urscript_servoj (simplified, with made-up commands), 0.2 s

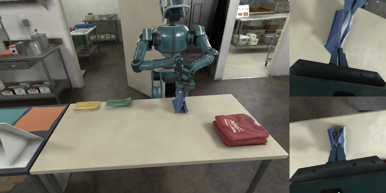R joints 67 17 -79 104 60 -97 75, 418 -2 918, 16 2 -99, -12 99 0, 4. L joints 78 2 -81 52 82 -95 -125, 532 5 920, -16 -1 -99, -10 100 0, 4. Torso joints 423. Base. Camera 1465 -256 1524, -85 0 -53, 3 100 -5
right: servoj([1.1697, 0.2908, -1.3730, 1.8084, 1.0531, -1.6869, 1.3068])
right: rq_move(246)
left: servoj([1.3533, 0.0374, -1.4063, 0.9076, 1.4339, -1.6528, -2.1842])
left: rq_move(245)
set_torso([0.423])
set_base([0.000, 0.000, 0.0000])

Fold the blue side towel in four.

right: servoj([1.1937, 0.3749, -1.3615, 1.8989, 1.1129, -1.6809, 1.1787])
right: rq_move(243)
left: servoj([1.3689, 0.0779, -1.4086, 1.0115, 1.4694, -1.6528, -1.9806])
left: rq_move(255)
